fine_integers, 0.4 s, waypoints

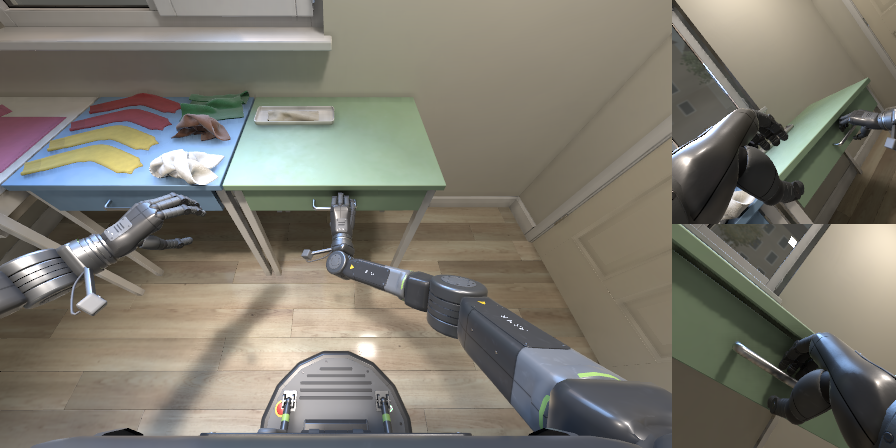R 635 -2 667, 84 0 -54, 54 0 84, 38, tips 15 22 125, 20 74 124, 4 75 124, -12 72 122, -28 74 109. L 422 317 864, 51 -44 -74, -57 47 -67, 59, tips 15 -10 125, 21 -84 125, 4 -84 125, -13 -85 121, -27 -87 109. Base. Head 0 48. Camera 127 3 1291, 58 0 -82, 0 -100 0
63518,-193,66698,16163,16094,8893,3789,1493,2155,12456,2043,7399,12389,406,7489,12369,-1215,7227,12166,-2768,7437,10918,42208,31725,86374,-11373,24296,-9412,5891,1495,-985,12461,2122,-8362,12516,427,-8390,12519,-1303,-8460,12115,-2744,-8724,10933,0,0,0,0,8368

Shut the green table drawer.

63720,-319,67227,16153,16069,8896,5846,1491,1672,12457,2136,8904,12526,416,9159,12583,-1217,7821,12171,-2762,8038,10923,42235,31739,86352,-11384,24305,-9409,5901,1499,-961,12460,2119,-8382,12517,428,-8409,12522,-1299,-8480,12116,-2739,-8720,10934,17,4,2,-21,8370
